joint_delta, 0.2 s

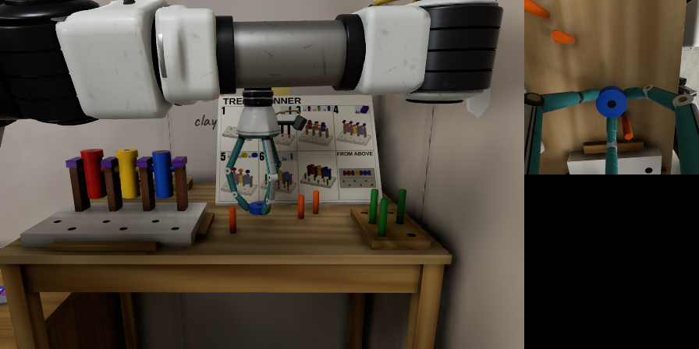R joints 115 87 -106 120 -88 93 63, 381 -371 51, -1 0 -100, -86 50 0, 37, tips 0 -25 198, 22 13 199, -22 13 199. Torso joints 280. Camera -298 -439 287, 97 9 -24, 9 -100 -1

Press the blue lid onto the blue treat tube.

R517469528492541540525485t500519494i473484490m527484490
